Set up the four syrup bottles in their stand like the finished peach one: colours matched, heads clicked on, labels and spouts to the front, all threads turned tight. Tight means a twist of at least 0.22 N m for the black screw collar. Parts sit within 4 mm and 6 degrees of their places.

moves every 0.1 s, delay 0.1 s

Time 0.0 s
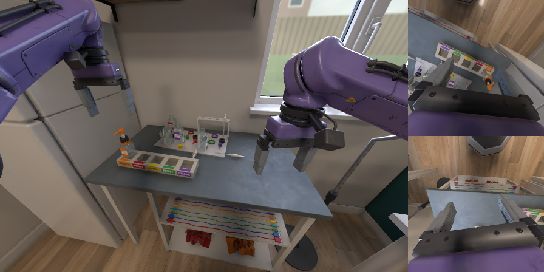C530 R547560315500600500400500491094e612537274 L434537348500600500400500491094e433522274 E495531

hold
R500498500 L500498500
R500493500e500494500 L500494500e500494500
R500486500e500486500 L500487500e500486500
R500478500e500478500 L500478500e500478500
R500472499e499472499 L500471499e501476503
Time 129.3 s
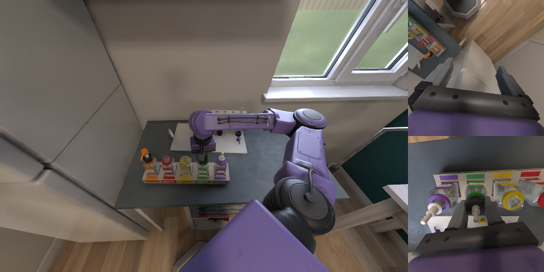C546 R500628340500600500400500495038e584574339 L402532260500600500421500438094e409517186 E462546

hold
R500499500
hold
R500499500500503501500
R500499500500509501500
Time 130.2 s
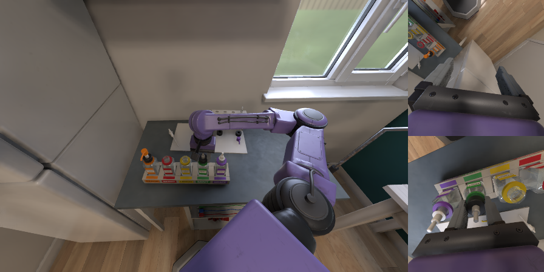C546 R500628340500600500401500510038e584574339 L402532260500600500421500438094e409517186 E462546

hold
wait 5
R500498500500506500500
R500498500500511500500e500502501
hold
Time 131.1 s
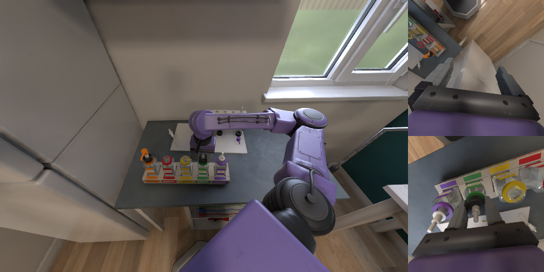C546 R500628340500600500401500513038e584574339 L402532260500600500421500438094e409517186 E462546

R500498500500507500500
hold
hold
hold
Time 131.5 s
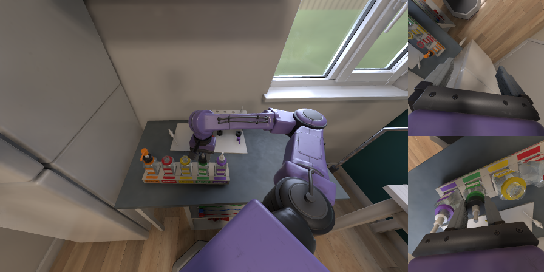C546 R500628340500600500402500520038e584575339 L402532260500600500421500438094e409517186 E462546

hold
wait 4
R500498500501505500500
R500498500501508500500
R500498500500508500500
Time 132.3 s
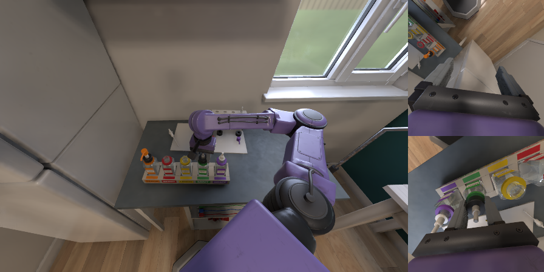C546 R500628340500600500402500522038e584575339 L402532260500600500421500438094e409517186 E462546

hold
hold
hold
R500498500500502500511
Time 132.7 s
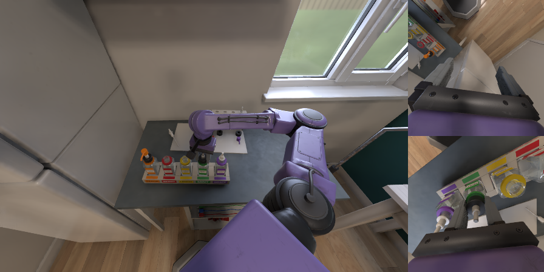C546 R500628340500600500404500527038e584574339 L402532260500600500421500438094e409517186 E462546

hold
R500499499
hold
hold
hold
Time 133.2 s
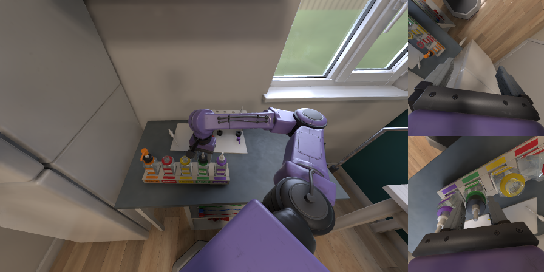C546 R500627340500600500404500528049e584574339 L402532260500600500421500438094e409517186 E462546

hold
R500501499
R500502499
hold
R500501500
hold
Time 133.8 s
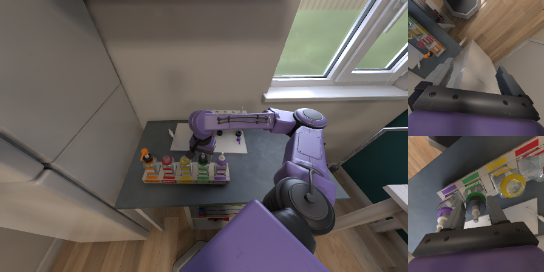C546 R500628340500600500404500528049e584574339 L402532260500600500421500438094e409517186 E462546

hold
R502487503
R506473508501499500500
R516460524502498500500
R527456540503497500500
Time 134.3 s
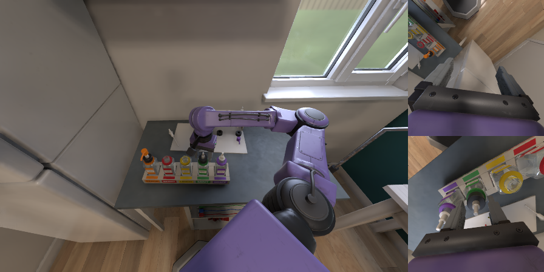C546 R502621342500600501404500527049e585573338 L402532260500600500421500438094e409517186 E462546

R537462555504496500500
R543471564504495500500
R547482569505494499500
R548488571505494499482
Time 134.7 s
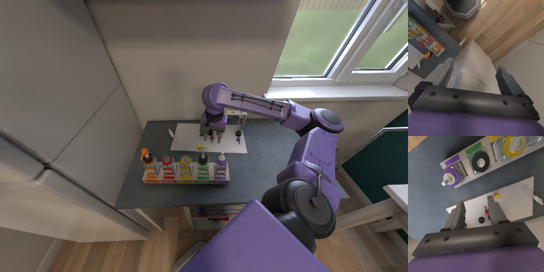C546 R514610362499600505403498522049e592572333 L402532260500600500421500438094e409517186 E462546

R549491572505494499500
R549492572505494499500
R549493573506494499500
R549493573506494498500
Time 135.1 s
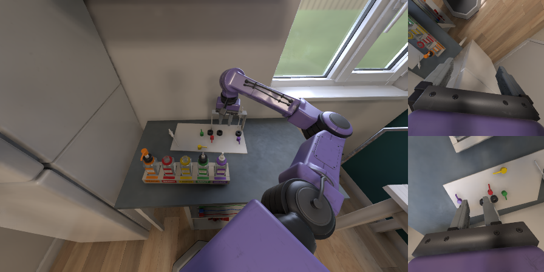C546 R530607385499600510401498515031e595572331 L402532260500600500421500438094e409517186 E462546

R549493573506495498500e492501508
R548493572506495498500e487500512
R548496572506495498500e482501515
R547500571506494498500
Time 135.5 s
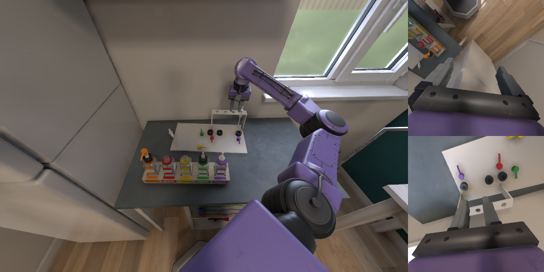C546 R545605409500599515400499509031e591572334 L402532260500600500421500438094e409517186 E462546

R543508564505495498500
R535515553505496498500
R524518536504497499500
R514517521
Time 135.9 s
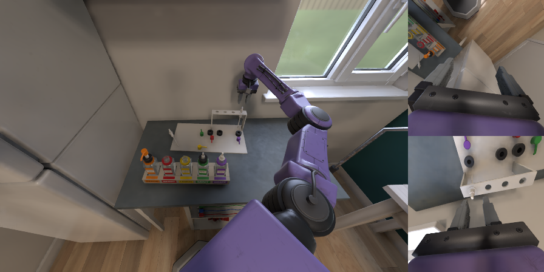C546 R557609427500598519400499504031e584572339 L402532260500600500421500438094e409517186 E462546

R506512510
R502509504
hold
hold
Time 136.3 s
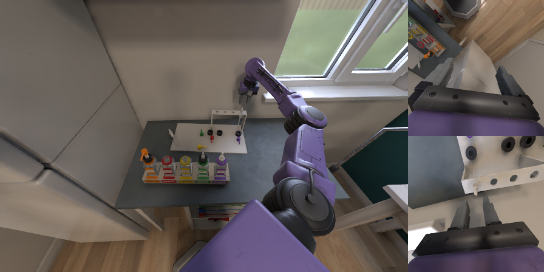C546 R559612430500598521400500503031e583572339 L402532260500600500421500438094e409517186 E462546

hold
hold
R499508499
R498517498
R498526498
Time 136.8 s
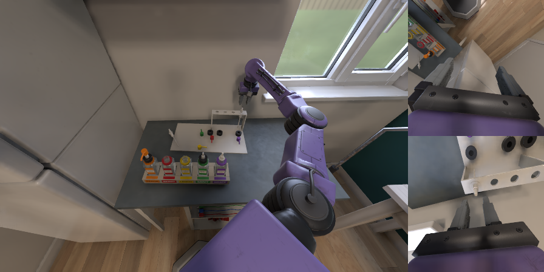C546 R559613430500598521400500504031e583573339 L402532260500600500421500438094e409517186 E462546

R499528498
R500525499
R500519499
R500513500
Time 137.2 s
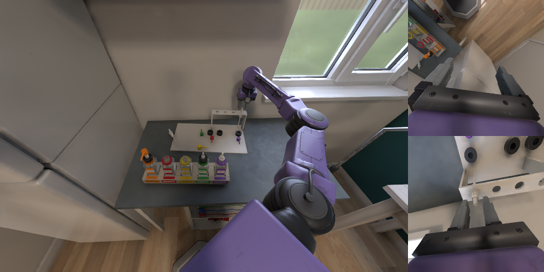C546 R559622429501598521400500503031e585575338 L402532260500600500421500438094e409517186 E462546

R500508500
hold
hold
hold
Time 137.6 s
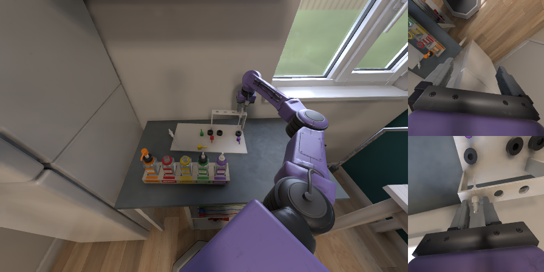C546 R559625429500598521400500503031e585575338 L402532260500600500421500438094e409517186 E462546

hold
R500500500500500500469
hold
hold
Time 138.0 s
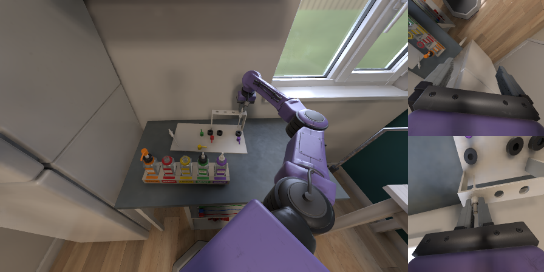C546 R559625429500598521400500503013e585575338 L402532260500600500421500438094e409517186 E462546

hold
R500492500
R500478500
R500460500
R499444499
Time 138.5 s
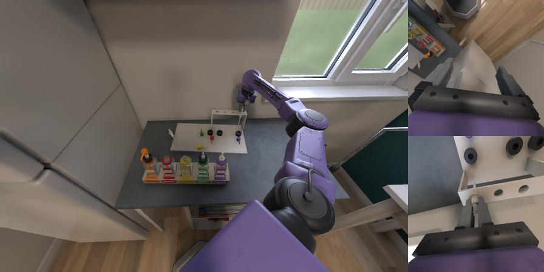C546 R559621429500598521400500503013e584574338 L402532260500600500421500438094e409517186 E462546

R499433499e489486505
R499428499e484483507
R496428495e483482507
R489431488500500499500
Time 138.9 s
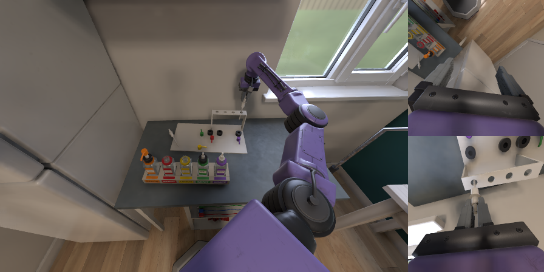C546 R558603429500598521400499503013e582570340 L402532260500600500421500438094e409517186 E462546

R476442474
R461458458
R450475445
R443488437499499500500
